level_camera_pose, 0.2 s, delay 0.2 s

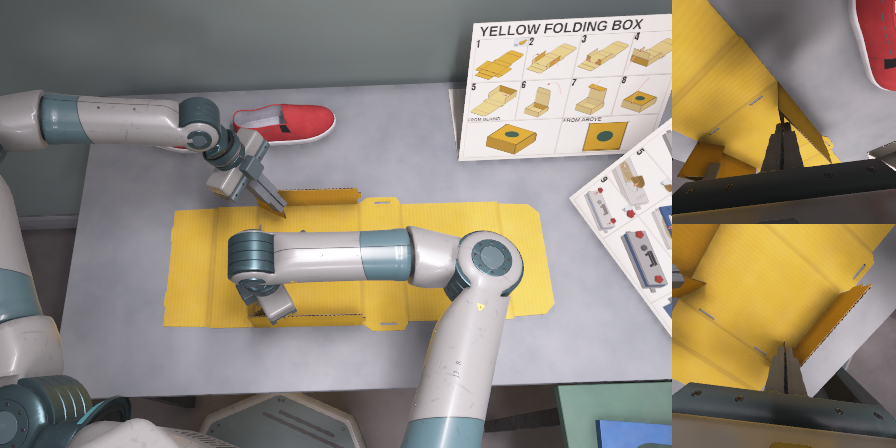R -140 1009 250, 1 100 -1, 50 -1 -86, 2. L -145 1001 453, 40 90 -16, 45 -5 89, 2. Base. Camera 1080, -3 93 38, 100 3 0
R465752312501600499550499414002 L464750363540590484545495589002 B500500500

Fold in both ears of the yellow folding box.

R466753310501600497534496406000 L464751366542590493528495596000
